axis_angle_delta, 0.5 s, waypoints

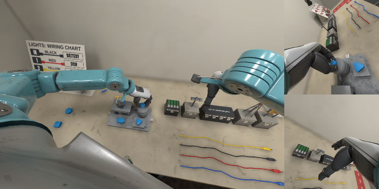R 463 -47 263, 0 0 -100, 100 0 0, 96, tips 15 -12 123, 21 106 124, 4 106 125. L 410 196 98, 0 0 -100, -70 72 0, 16, tips 15 -31 124, 21 -62 126, 3 -63 125. Base. Head 29 52. Camera 112 36 609, 55 30 -78, 48 -88 0

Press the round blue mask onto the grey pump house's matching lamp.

left position: 0.0 0.0 -0.3; gripper: 0.2; thumb: 0.2 -1.3 -0.4; index: -0.1 1.1 -0.4; middle: 0.0 0.5 -0.2
base: 0.0 0.0 0.0
